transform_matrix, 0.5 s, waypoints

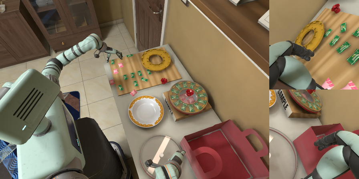R 430 -279 182, 0 0 -100, 94 34 0, 81, tips 13 -10 103, 18 89 104, 3 90 105. L 431 453 146, 3 -2 -100, -98 20 -3, 81, tips 13 10 103, 18 -89 104, 3 -90 105. Base. Camera 260 -331 955, 20 51 -84, 90 -43 -5
right matrix: -0.341 0.940 -0.002 0.430 0.940 0.341 0.001 -0.279 0.001 -0.001 -1.000 0.182; gripper: 0.081; thumb: 0.013 -0.010 0.103; index: 0.018 0.089 0.104; middle: 0.003 0.090 0.105
left matrix: -0.201 -0.979 0.027 0.431 -0.979 0.201 -0.022 0.453 0.016 -0.031 -0.999 0.146; gripper: 0.081; thumb: 0.013 0.010 0.103; index: 0.018 -0.089 0.104; middle: 0.003 -0.090 0.105
base: 0.000 0.000 0.000

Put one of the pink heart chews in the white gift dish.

right matrix: -0.341 0.940 -0.002 0.430 0.940 0.341 0.002 -0.279 0.002 -0.001 -1.000 0.182
left matrix: -0.202 -0.979 0.000 0.424 -0.979 0.202 -0.003 0.461 0.003 0.000 -1.000 0.143
